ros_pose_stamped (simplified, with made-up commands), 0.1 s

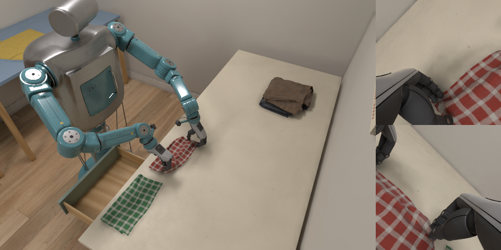R 566 -90 829, 2 0 -100, 100 0 2, 0, tips 15 41 126, 21 50 125, 2 48 125. L 592 127 803, -34 -2 -94, -94 -5 34, 36, tips 15 -21 124, 21 -71 125, 4 -73 125. Base. Camera 1034 -691 1852, -36 61 -71, 86 51 0
right_pose: {position: {x: 0.5664, y: -0.0898, z: 0.8287}, orientation: {x: 0.708, y: 0.706, z: 0.006, w: 0.007}}
right_gripper: {position: 0.0000}
right_thumb: {thumb_x: 0.0145, thumb_y: 0.0412, thumb_z: 0.1258}
right_index: {index_x: 0.0214, index_y: 0.0496, index_z: 0.1254}
right_middle: {middle_x: 0.0021, middle_y: 0.0479, middle_z: 0.1248}
left_pose: {position: {x: 0.5920, y: 0.1265, z: 0.8027}, orientation: {x: 0.714, y: -0.678, z: -0.119, w: 0.126}}
left_gripper: {position: 0.0364}
left_thumb: {thumb_x: 0.0151, thumb_y: -0.0205, thumb_z: 0.1240}
left_index: {index_x: 0.0211, index_y: -0.0713, index_z: 0.1250}
left_middle: {middle_x: 0.0040, middle_y: -0.0725, middle_z: 0.1251}
base: {forward: 0.0000, left: 0.0000, turn_left: 0.000}

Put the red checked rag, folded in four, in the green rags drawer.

right_pose: {position: {x: 0.5666, y: -0.0898, z: 0.8285}, orientation: {x: 0.707, y: 0.707, z: 0.005, w: 0.007}}
right_thumb: {thumb_x: 0.0187, thumb_y: 0.0788, thumb_z: 0.1079}
right_index: {index_x: 0.0184, index_y: 0.0269, index_z: 0.1142}
right_middle: {middle_x: 0.0048, middle_y: 0.0386, middle_z: 0.1196}
left_pose: {position: {x: 0.6000, y: 0.1278, z: 0.8018}, orientation: {x: 0.715, y: -0.678, z: -0.120, w: 0.126}}
left_gripper: {position: 0.0378}
left_thumb: {thumb_x: 0.0153, thumb_y: -0.0204, thumb_z: 0.1240}
left_index: {index_x: 0.0211, index_y: -0.0744, index_z: 0.1260}
left_middle: {middle_x: 0.0039, middle_y: -0.0730, middle_z: 0.1253}
base: {forward: 0.0000, left: -0.0002, turn_left: 0.000}
